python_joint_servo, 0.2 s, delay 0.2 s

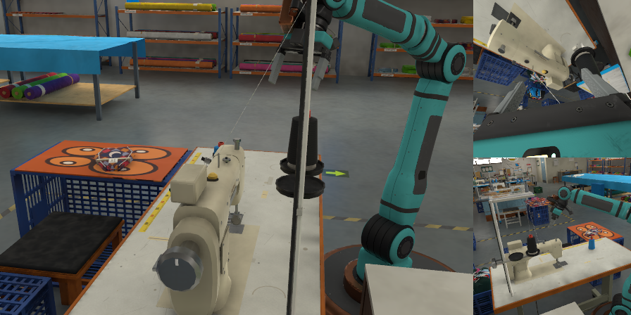R joints 2 -18 92 7 79 -13, 537 8 444, 46 10 -88, -20 98 0, 110. Camera 1287 816 640, -55 -76 -33, -81 58 1
arm.servo_j([0.035, -0.316, 1.609, 0.114, 1.373, -0.228])
arm.gripper.move(0.110)

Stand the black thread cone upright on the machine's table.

arm.servo_j([-0.205, -0.288, 1.635, 0.021, 1.205, -0.035])
